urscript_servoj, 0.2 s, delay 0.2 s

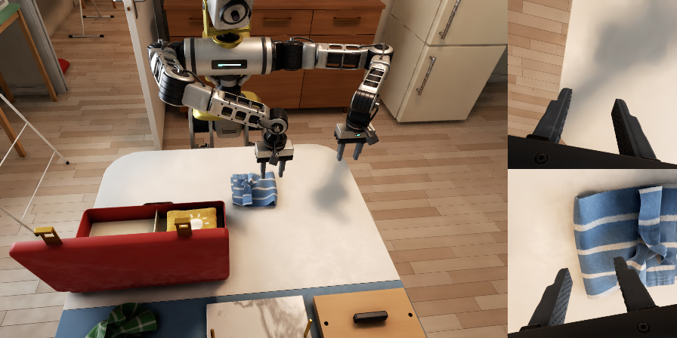R joints 100 -9 -109 76 106 -73 79, 394 117 79, -1 0 -100, 4 -100 0, 47. L joints 108 80 -109 114 92 -88 33, 368 372 117, 0 1 -100, 0 -100 -1, 45. Torso joints 347. Base. Camera 1170 -54 841, -72 10 -68, 11 99 3
servoj([1.7535, -0.1654, -1.8996, 1.3341, 1.8484, -1.2710, 1.3862]) # right
rq_move(146) # right
servoj([1.8788, 1.4005, -1.8952, 1.9930, 1.6066, -1.5371, 0.5785]) # left
rq_move(151) # left
set_torso([0.347])
set_base([0.000, 0.000, 0.0000])

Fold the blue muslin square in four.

servoj([1.7075, -0.2178, -1.9260, 1.2731, 1.8204, -1.2469, 1.4299]) # right
servoj([1.8748, 1.4344, -1.8877, 1.9680, 1.6060, -1.5427, 0.5218]) # left
set_base([0.000, 0.000, -0.0001])
